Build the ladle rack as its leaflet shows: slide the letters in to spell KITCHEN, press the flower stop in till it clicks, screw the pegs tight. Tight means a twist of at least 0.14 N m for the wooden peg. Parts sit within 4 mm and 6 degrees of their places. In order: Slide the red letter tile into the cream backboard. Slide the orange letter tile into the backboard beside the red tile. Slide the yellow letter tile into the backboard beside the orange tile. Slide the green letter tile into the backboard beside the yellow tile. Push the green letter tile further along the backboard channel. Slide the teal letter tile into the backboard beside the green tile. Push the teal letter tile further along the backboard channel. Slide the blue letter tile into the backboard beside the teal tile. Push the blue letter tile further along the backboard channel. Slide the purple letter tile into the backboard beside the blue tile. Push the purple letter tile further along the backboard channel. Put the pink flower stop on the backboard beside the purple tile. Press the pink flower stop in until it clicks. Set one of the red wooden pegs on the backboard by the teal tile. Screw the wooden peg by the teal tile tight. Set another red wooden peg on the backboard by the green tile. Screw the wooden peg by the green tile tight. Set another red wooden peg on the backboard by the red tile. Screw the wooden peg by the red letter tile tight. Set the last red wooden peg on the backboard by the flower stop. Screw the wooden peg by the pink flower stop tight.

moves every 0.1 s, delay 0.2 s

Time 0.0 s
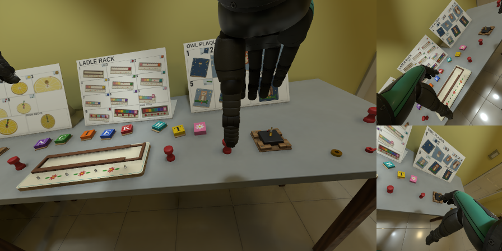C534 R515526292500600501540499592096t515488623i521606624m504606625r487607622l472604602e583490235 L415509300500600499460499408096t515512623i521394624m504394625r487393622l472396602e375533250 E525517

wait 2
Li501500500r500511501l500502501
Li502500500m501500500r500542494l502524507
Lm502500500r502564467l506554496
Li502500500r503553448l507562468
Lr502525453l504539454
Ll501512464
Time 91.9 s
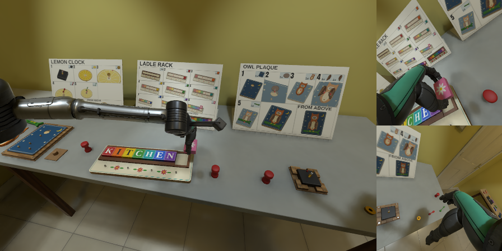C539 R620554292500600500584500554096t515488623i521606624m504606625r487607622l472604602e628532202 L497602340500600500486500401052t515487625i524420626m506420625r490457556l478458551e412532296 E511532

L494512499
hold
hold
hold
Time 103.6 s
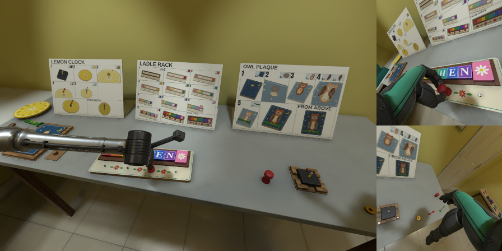C539 R620554292500600500584500554096t515488623i521606624m504606625r487607622l472604602e628532202 L465607327498600503543503410019t515470624i524436625m506437624r489457556l478458551e396536284 E511532

Lt501486496m500505498
L500501500500504500500t502482494i498511496m500507497
L499501500500523501500t503475491i498515495m500511496e484496483
L499501500499544502500t503474490m500511495
L498501500499556503500t504473490i497516495m500512496
L498501500499559502500m500512495
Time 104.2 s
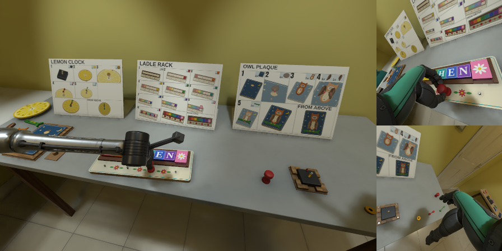C539 R620554292500600500584500554096t515488623i521606624m504606625r487607622l472604602e628532202 L465607327498600503524503403018t515470624i524436625m506437625r489458556l478458551e390535278 E511532

L499501499499553502500
L499502499499546501500
L499502499499542501500
L499502499499540501500e499497498
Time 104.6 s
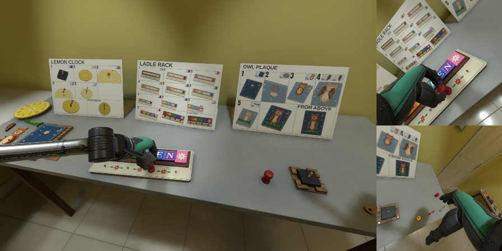C539 R620554292500600500584500554096t515488623i521606624m504606625r487607622l472604602e628532202 L465607327497600502450501413018t516469624i523435625m506437625r489458556l478458551e381535264 E511532

L499502499499539501500t502475490i498517494
L499502499499539501500
L499502499499541501500
L499502499499544502500
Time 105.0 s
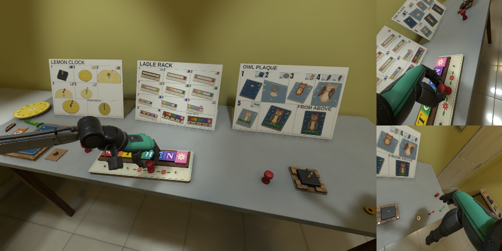C539 R620554292500600500584500554096t515488623i521606624m504606625r487607622l472604602e628532202 L465607327498600503412499453018t516469624i523435625m507437625r489457556l478458551e382535266 E511532

L500502499499548502500
L500502498498554502500
L500502498498558502500
L501502498498560502500e537500540
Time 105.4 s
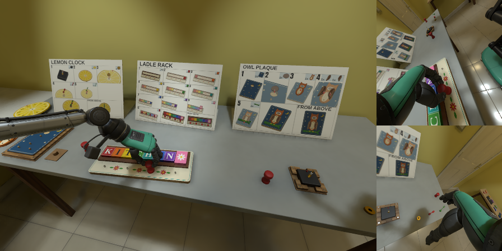C539 R620554292500600500584500554096t515488623i521606624m504606625r487607622l472604602e628532202 L465607327498600504401498514018t516470624i524436625m507437625r489457556l478458551e388535276 E511532

L501501499499548502500t501485496i499508498m500506498
L500501499t500498500i500501500m500501500
L499501499500495501500t500500499i500498500m500498500
L498502499500467500500t500500499i500498500m500497500
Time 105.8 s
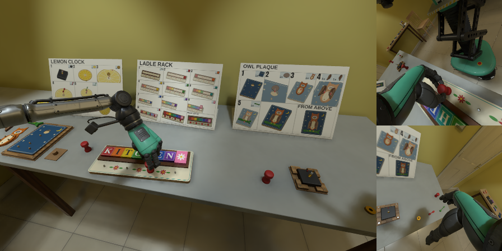C539 R620554292500600500584500554096t515488623i521606624m504606625r487607622l472604602e628532202 L465607327499600503435497576019t515471624i524437625m507438624r489457556l478458551e399534287 E511532

L498502500501450499500t500501499i500497500m500497500e469499469
L498500500501443498500t501501500i500497500m500497500
L499499500502444497500t500508500i500491500m500492500r500502502l500501502
L499499500502448497500i500491500m500490500r500502506l500501503
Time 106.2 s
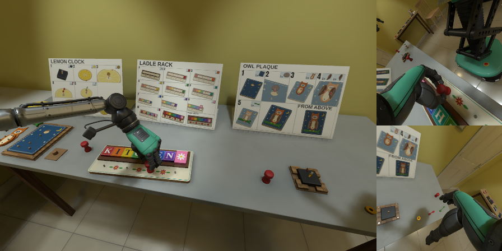C539 R620554292500600500584500554096t515488623i521606624m504606625r487607622l472604602e628532202 L465608327497600503407496538024t515473624i524433625m507434625r489457556l478458551e389534277 E511532

L500499500501453498500i500494500m500493500r500500505
L500499500501457498500i500499500r500500503l501501505e488498479
L500500499501459498500r500500502l501501504
L501499499502461498500t500500501r500500502l500500503
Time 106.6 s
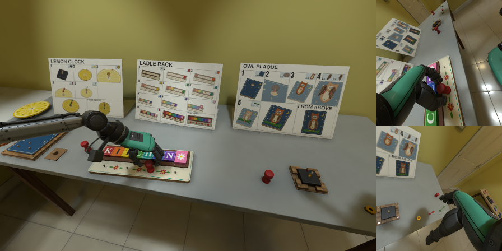C539 R620554292500600500584500554096t515488623i521606624m504606625r487607622l472604602e628532202 L465607327497600502405498468040t515480624i524425625m507425625r490459561l478459554e382535266 E511532

L501500499502460499500r500500502l500500502e498509495
L500499500502458499500r500500502
L499500501501455498500t500497500i500503500m500502500r500501503l501501502e506512510
L500499501502450498500t500496499i500501500m500501500
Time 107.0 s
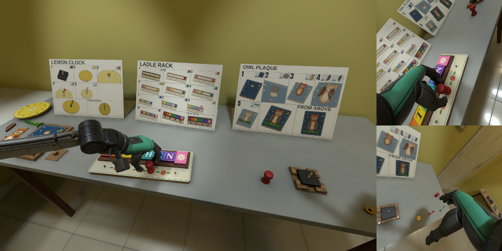C539 R620554292500600500584500554096t515488623i521606624m504606625r487607622l472604602e628532202 L465608326498600502438500422040t515481624i524426625m507425625r490459563l478460558e381537264 E511532

L501500500502445498500t501488498i499505500m499505500r500500499l501500499
L502499500502442498500t500496500i500504500r500500501l501500500
L502499500501447499500t500493501i500509501m500509501
L501499500501466500500t500501500i500503500m500503500l500500501
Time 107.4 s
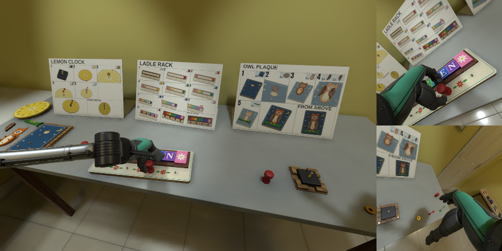C539 R620554292500600500584500554096t515488623i521606624m504606625r487607622l472604602e628532202 L465608327499600503505503400031t515474623i523429625m506428625r490460565l479461559e388542275 E511532

Lt501490498i499503499m500503499r500500499l500500499
Lt502480493i499506497m500506496r500500497l500500497
L499500499499500501500t503474490i499509496m500509495
Li499510497r500500497
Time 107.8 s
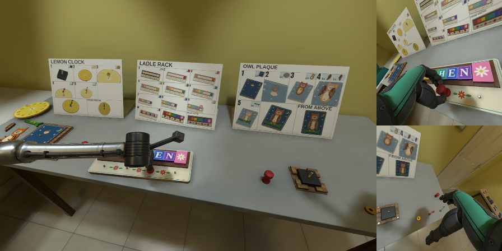C539 R620554292500600500584500554096t515488623i521606624m504606625r487607622l472604602e628532202 L465607327499600504543504410023t515472624i523435625m506434624r490460566l479461559e394544282 E511532

Lt502476491i498514496m499512496r500500497l501499497
L499499501500505500500
L499500501499525501500r500500497
L499500500499546502500m500510496r500499497l500500498e471487466
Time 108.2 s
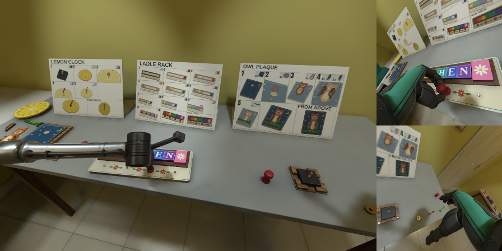C539 R620554292500600500584500554096t515488623i521606624m504606625r487607622l472604602e628532202 L465608326498600503543503410019t515469623i523435624m506435623r490460562l479460556e394544281 E511532

L498500500499558503500
L498501500499558502500r500499497l500500498
L498501500499553501500
L499501500499547501500
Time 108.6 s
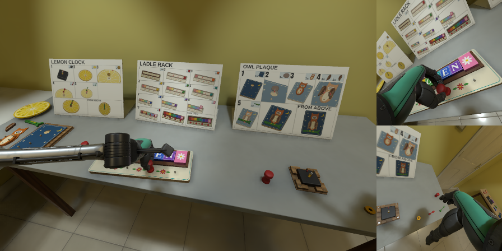C539 R620554292500600500584500554096t515488623i521606624m504606625r487607622l472604602e628532202 L465608327497600502481502402019t516469623i523435624m506436624r490459559l479460553e383540267 E511532

L499501500499543501500m500509497r500499499l500499499
L499501500499541501500
L499501500499541501500
L499501500499542501500r500499499l500499499
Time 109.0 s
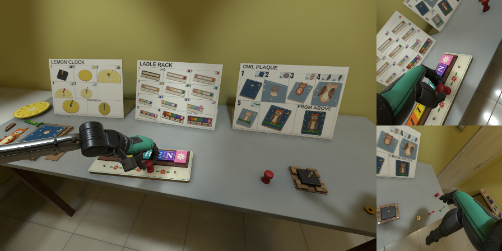C539 R620554292500600500584500554096t515488623i521606624m504606625r487607622l472604602e628532202 L465608327498600503425500433019t516469623i523435624m506436624r490459557l478459552e380538262 E511532

L500501500499545501500e511500520
L501501499498548501500
L501501499498552502500
L501501499498556502500e528504538
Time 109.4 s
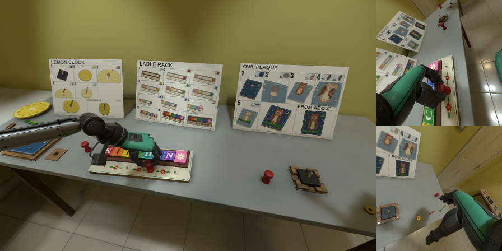C539 R620554292500600500584500554096t515488623i521606624m504606625r487607622l472604602e628532202 L465608327498600504401499488019t516469623i523435624m506436624r490458556l478458551e384539270 E511532

L501501498498559502500
L502501498499557502500t501480493i499510497m500507497
L502501498499536502500t500492498i500504499m500503499
L501501498500510502500t499500500i500499500m500499500
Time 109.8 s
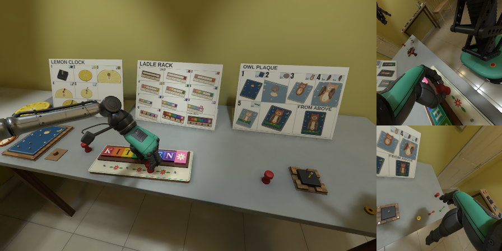C539 R620554292500600500584500554096t515488623i521606624m504606625r487607622l472604602e628532202 L465608327499600503422498562019t515470623i523436624m506436624r490458556l478458551e396541284 E511532

L499501499500479501500t500501499i500498500m500498500e487496488
L499501500501457499500t500501499i500497500m500497500
L498500500501445498500t501501499i500497500m500497500
L498499500501442498500t500505500i500495500m500495500r500500501l500500501
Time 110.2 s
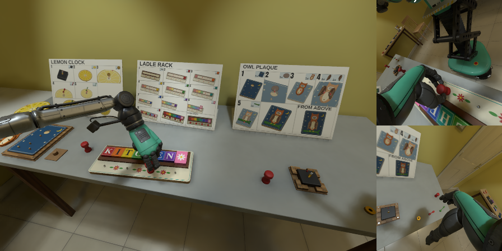C539 R620554292500600500584500554096t515488623i521606624m504606625r487607622l472604602e628532202 L465608327498600503422497563023t515473624i523434624m506435624r490458556l478458551e393540282 E511532

L499499500501445498500t500508501i500492501m500492501r500500503l500502504
L500499500502449498500i500492501m501492501r500501503l500501503
L500499500502453498500i500496501m501496501r500502507l501502505
L501499500502456498500i500501500r500501504l501500503
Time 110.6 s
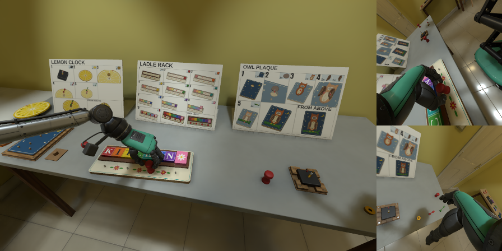C539 R620554292500600500584500554096t515488623i521606624m504606625r487607622l472604602e628532202 L465608327497600502400497491036t515478624i524427625m506428624r490458558l478459553e383539268 E511532

L501499499502459498500i500502500r500500504l500500503
L501498499502459498500i500501500r500500502l500500502
L501498500502458498500r500501503
L501499501502457498500t500499500i500502500m500501500r500501503l501501502
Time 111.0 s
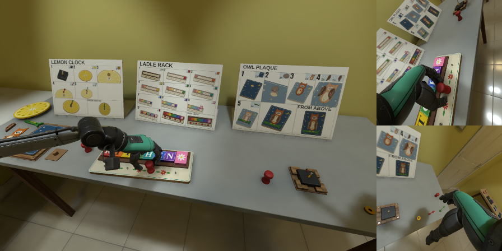C539 R620554292500600500584500554096t515488623i521606624m504606625r487607622l472604602e628532202 L465608327497600502424499435040t515481624i524426625m506425625r490459563l478460557e380539262 E511532

L501499501502452498500i500501500m500500501l501501502
L502499500502446498500t501491499i500505499m500504499r500500499l501500500e518509532
L502499500502442497500t500497500i500504500m500503500r499500500l500500501
L502499500502443498500t500493500i500509500m500508500
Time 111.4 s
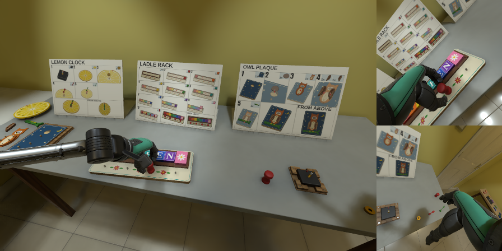C539 R620554292500600500584500554096t515488623i521606624m504606625r487607622l472604602e628532202 L465608327498600502478502402039t515480624i524427625m507426625r490460566l479461559e384542269 E511532

L502499499501460499500t499492501i500509501m500511501r500500501
L501499499500482501500t500496500i500502500m500502500e516503517
L499499500500495501500t501487497i499505498m499504498r500499498l501500498
Lt503476491i498510495m499507495r500500497
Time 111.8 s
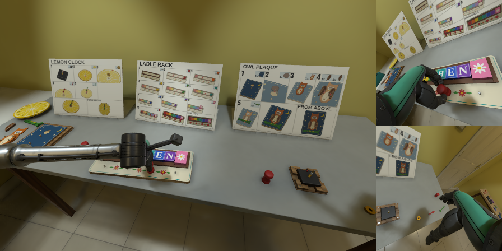C539 R620554292500600500584500554096t515488623i521606624m504606625r487607622l472604602e628532202 L465608326499600503542503409022t515473625i524435626m507435626r490460566l478461560e394545281 E511532

Lt503474489i498512495m499510495l501500497
Lt503473490i498516495m500511496r500500497l501500497
L500499500r500500497
Lr500500497l500500498
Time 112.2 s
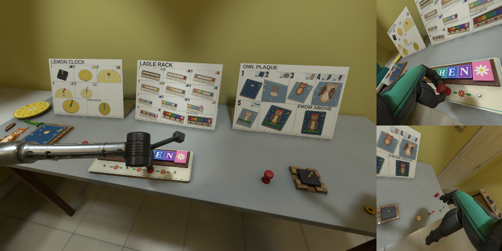C539 R620554292500600500584500554096t515488623i521606624m504606625r487607622l472604602e628532202 L465608327498600503543503410019t515469623i523435625m506436623r490460564l479461557e394545282 E511532

L500499500500513501500r500500497l500500498
L500500500499535502500l500500498
L499500500499552502500r500499497l500499498
L499500500498558502500
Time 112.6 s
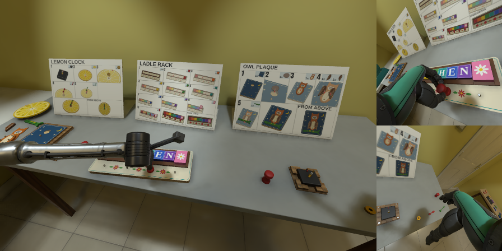C539 R620554292500600500584500554096t515488623i521606624m504606625r487607622l472604602e628532202 L465608327498600503532504405019t515470624i524436625m506436624r490460560l479461554e390544277 E511532

L499500499499556502500
L500500499499550501500r500499498l500499498
L500501499499545501500
L500501499499542501500
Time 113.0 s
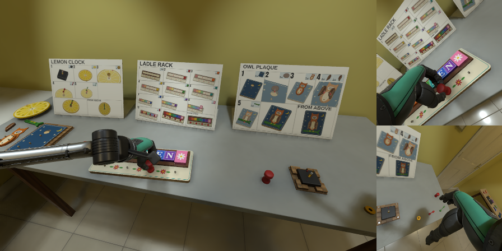C539 R620554292500600500584500554096t515488623i521606624m504606625r487607622l472604602e628532202 L465608327497600503457501410018t515469624i524435625m506436624r490459558l479460553e381540263 E511532

L500500499499541501500r499498499l500499499
L500500499498541501500e505498510
L500501500498543501500
L501500499499546501500
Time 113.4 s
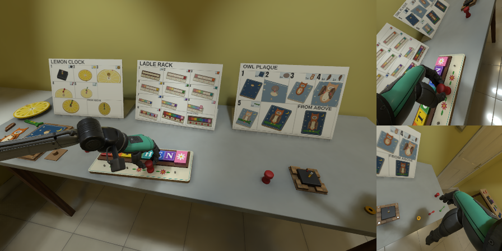C539 R620554292500600500584500554096t515488623i521606624m504606625r487607622l472604602e628532202 L465608327498600503414500450019t515470624i524436625m506436624r490458556l478458551e381539264 E511532

L501500499499549501500
L501501499499554502500e524503535
L501501499499557502500
L502501498499559503500
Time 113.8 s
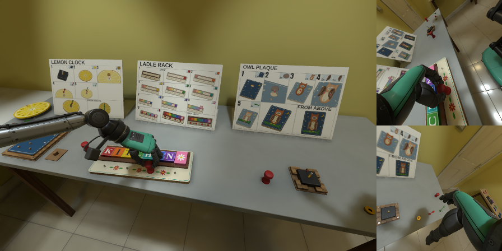C539 R620554292500600500584500554096t515488623i521606624m504606625r487607622l472604602e628532202 L465608327499600503401498513019t515470624i524436625m506437624r490457556l478458550e388540274 E511532

L502500498499550503500t502483495i499509498m500506498
Lt500497499i500501500m500501500
L500500499500498501500t500500499i500499500m500499500
L499501500501469500500t499500500i500498500m500498500e481494483
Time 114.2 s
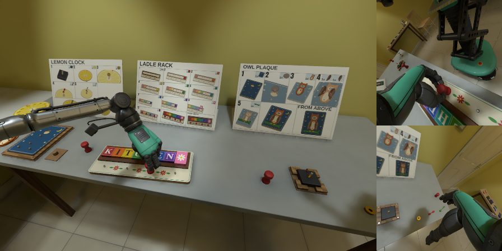C539 R620554292500600500584500554096t515488623i521606624m504606625r487607622l472604602e628532202 L465608326499600503435497576019t515471624i524436625m506438624r490457556l478458550e399542286 E511532

L498500500501451499500t500500499i500497500m500497500
L498499500502443498500t501501500i500497500m500497500
L498499500502443498500t501508500i500492500m500491501r500502502l500501502
L499499501502447498500m500489501r500501504l500501503
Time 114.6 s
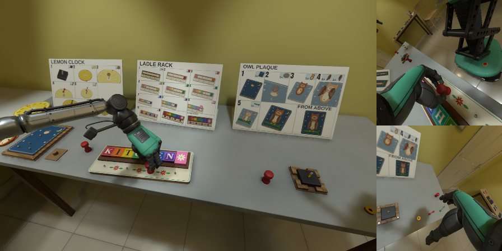C539 R620554292500600500584500554096t515488623i521606624m504606625r487607622l472604602e628532202 L465608326498600502408497540024t514473624i524433625m506435624r490457556l478458550e389540276 E511532

L499500500502451498500m500492501r501503505l501502506
L500499500502454498500m500498500r500501506l501501503
L500499500502457498500m500501500
L500499500502459498500r500500504l500500502
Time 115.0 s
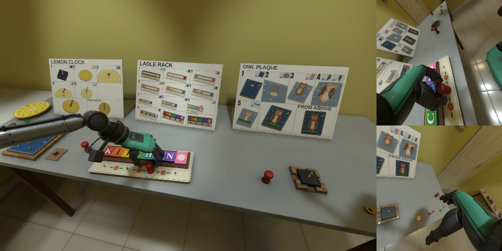C539 R620554292500600500584500554096t515488623i521606624m504606625r487607622l472604602e628532202 L465608326497600502405498468040t515480624i524426625m506424625r490459560l478460555e381539265 E511532

L500499500502459498500r500500502
L501499500502458498500r500500502
L501499500502455498500t500496500i500503500m500503500r500500502l501501503
L501498500502450498500t500495500i499503500m500502500r500500501l501501502
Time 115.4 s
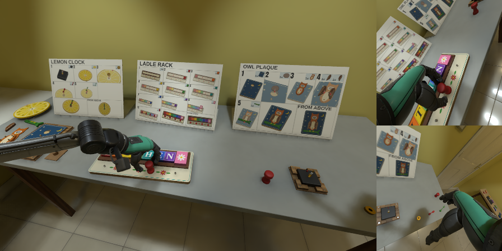C539 R620554292500600500584500554096t515488623i521606624m504606625r487607622l472604602e628532202 L465608326498600502439500421040t515481624i524426625m506426625r490460565l478460557e381539263 E511532

L501498501502445498500t499500500i500501500m500500501
L502499501502442498500t500496500i500505500m500504500e532514544
L502499500502448499500t500492500i500510500m500510500
L501498500501468500500t500496499i500502499m500502499
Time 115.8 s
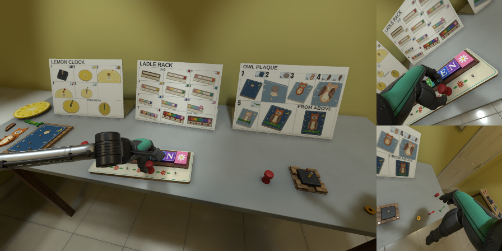C539 R620554292500600500584500554096t515488623i521606624m504606625r487607622l472604602e628532202 L465608327499600502506502400035t515478624i524428625m506427625r490460566l479461559e388544275 E511532

Lt501486497i499506498m500506498r500500498l500499498
Lt502477492i498508497m500508496r500500497l500500497
Lt503472491i498512497m500511496r500500497l501500497
L500500500t503475491i498513496m500511496r500500497l501499498
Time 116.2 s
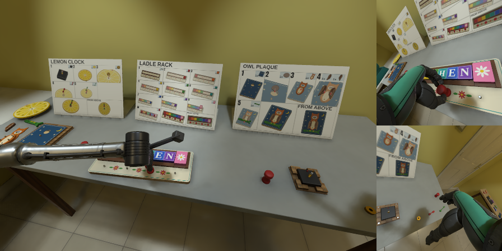C539 R620554292500600500584500554096t515488623i521606624m504606625r487607622l472604602e628532202 L465608326499600503543503410022t515472624i524435624m506434624r490460565l479461558e394546281 E511532

L500500500500509501500i498514496r500500497l501499498
L499500501500530502500t503475491m499512496l500500498
L499500501499549502500r500500497l500500498
L499501500499558502500m499511496l500500498
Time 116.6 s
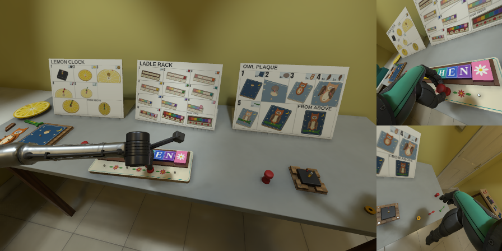C539 R620554292500600500584500554096t515488623i521606624m504606625r487607622l472604602e628532202 L465608326498600503535503406019t515469623i523435625m506436624r490460561l479460555e391545278 E511532

L499501500499557502500
L499501500499551502500t501474490r500499498l500499498
L499501500499546501500
L499501499499543500500
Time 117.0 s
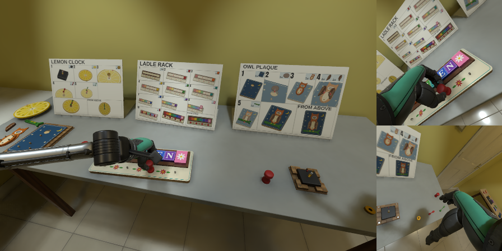C539 R620554292500600500584500554096t515488623i521606624m504606625r487607622l472604602e628532202 L465608327497600502459501409018t516470624i523435625m505437624r490460559l479460553e381540264 E511532

L500501499499541500500i499514495r500499498l500499499
L500501500499540501500e504497509
L500501500499542502500
L500501499498545502500t501475490r499499499
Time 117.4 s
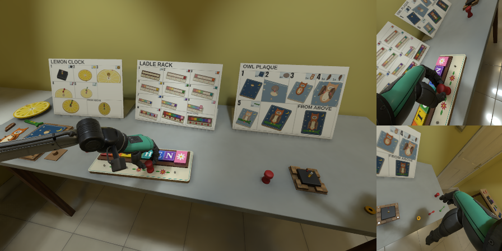C539 R620554292500600500584500554096t515488623i521606624m504606625r487607622l472604602e628532202 L465608326498600503415500447018t516469624i523436625m505437624r490459557l478459551e381539263 E511532

L501501499498549501500
L501501499498553501500
L502501498498557502500e529506538
L502501498498559502500
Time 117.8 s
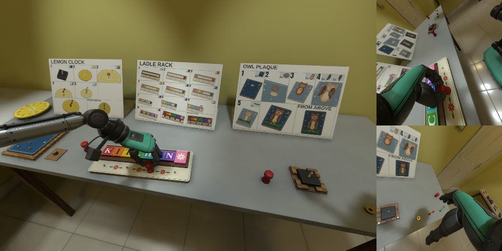C539 R620554292500600500584500554096t515488623i521606624m504606625r487607622l472604602e628532202 L465608327498600503400498509018t515470624i524436624m505437624r490458556l478458551e387541273 E511532

L502501498498554502500t501481494i499509498m501507498r500499500
L502501498499532502500t500494499i500502500m500502500r500499500
L502501498500504501500t500499500i500499500m500499500r500501500
L500501499500474500500t500500499i500498500m499498500r500501500e484497485
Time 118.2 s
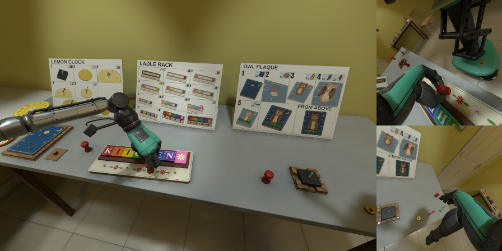C539 R620554292500600500584500554096t515488623i521606624m504606625r487607622l472604602e628532202 L465608327499600503434497575019t515471624i524437624m506437624r490457556l478458551e398543286 E511532

L499501499500453499500t500500499i500497500m500497500
L499500500501443499500t500500499i500497500m500497500
L499500500501442498500t500506500i500493500m500493500r500500502l500501501
L499499500502446498500t500508501i500492501m500491501r500500504l500502504
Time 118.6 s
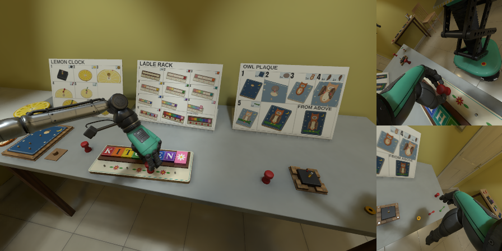C539 R620554292500600500584500554096t515488623i521606624m504606625r487607622l472604602e628532202 L465608326498600503410497543024t515473624i524434625m505435624r490458556l478458551e389542277 E511532

L499499500502450498500m501493501r500501503l501503504
L500499499502454498500r500501506l501501505
L501500499501457497500t500501500
L501499499501459497500r500500504l500500503
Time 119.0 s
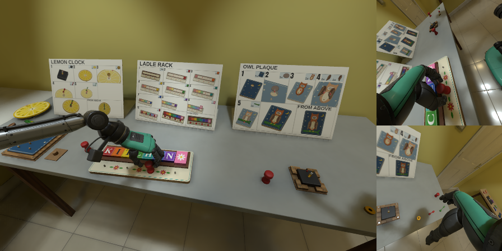C539 R620554292500600500584500554096t515488623i521606624m504606625r487607622l472604602e628532202 L465608327497600503404498471039t515480624i524426625m506426625r490459560l478461555e381540265 E511532

L501499500501459498500r500500502
L501499500502458499500r500500502l500500502
L501499500502456499500t500497500i500503500m500502500
L501499501502450498500t500496500i500502500m500501500
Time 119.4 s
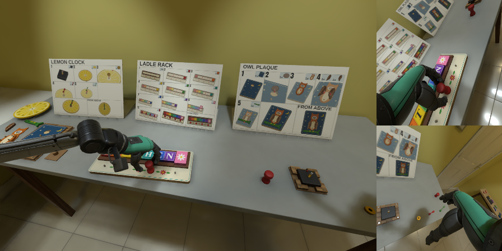C539 R620554292500600500584500554096t515488623i521606624m504606625r487607622l472604602e628532202 L465608326498600502436500423040t515481624i524426625m506426625r490459564l478461558e380540262 E511532

L501499501502445498500t501488498i499506499m500505499r500500498l501500499e521512534
L502499500502442498500t500496500i500504500m500503500r500500501l501500501
L502499500502445499500t500493500i500509500m500508500
L501499500501464500500t500499500i501500500m500500501l500500501
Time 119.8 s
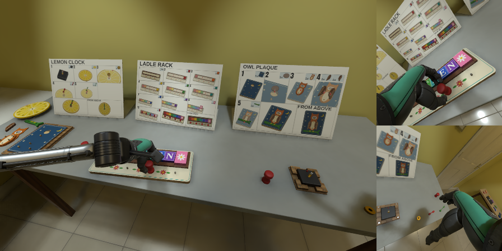C539 R620554292500600500584500554096t515488623i521606624m504606625r487607622l472604602e628532202 L465608327499600502502502400029t515474624i523430625m506429624r490459565l479461559e388545274 E511532

L501500500501485501500t501487497i499505499m500505499r500500498l500500498
Lt503477492i498508497m500508496r500500497
L499500500500500500500t503473490i498512496m499511495r500500497l501500497
L499499500r500500497l501500497
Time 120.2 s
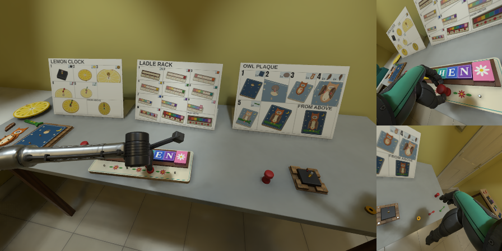C539 R620554292500600500584500554096t515488623i521606624m504606625r487607622l472604602e628532202 L465608326498600503543504410022t514471624i524434625m506433624r490459565l479461559e394548281 E511532

Lt503475491i498515496m499511497r500500497
L500499500r500500497l500500498
L500499500500504500500t503475490r500500497l500500498
L500500500499523501500i498515495l500500498
